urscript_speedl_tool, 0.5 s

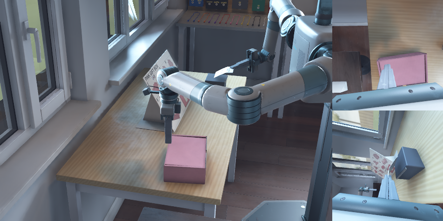R 380 867 2308, -85 15 -51, 13 99 7, 0. L 12 840 1453, 0 100 0, 11 0 99, 0. Base. Camera 1000, 0 44 90, 100 0 0

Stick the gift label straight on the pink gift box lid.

speedl(in_tool([0.001, -0.005, -0.001, 0.00, 0.00, 0.00]), a=5) # right
rq_move(255) # right
speedl(in_tool([0.000, 0.000, 0.000, 0.00, 0.00, 0.00]), a=5) # left
rq_move(255) # left
set_base([0.000, 0.000, 0.000])
